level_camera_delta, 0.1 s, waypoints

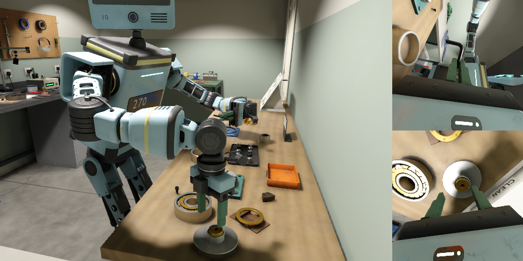R 40 400 583, 2 100 1, 62 0 -79, 64. L 119 295 1150, -71 0 -71, 1 -100 -1, 6. Base. Camera 478, 0 30 96, 100 0 0

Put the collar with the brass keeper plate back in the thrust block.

R498504491499500500500 L500500500500500500494 B500500500
